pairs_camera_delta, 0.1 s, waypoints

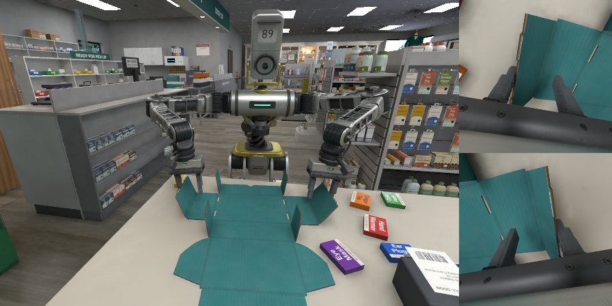R -132 129 777, 10 94 34, -99 6 10, 56. L 297 139 745, -9 93 35, -99 -11 4, 56. Base. Camera 446, 0 -94 -35

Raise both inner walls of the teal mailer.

R: position x=+8 y=-11 z=-5 rotation rx=+0.2 ry=+0.2 rz=-0.4 grip=-40 | L: position x=-10 y=-12 z=-4 rotation rx=-0.4 ry=-0.3 rz=+0.8 grip=-40 | base forward=+0 left=+0 turn_left=+0.0
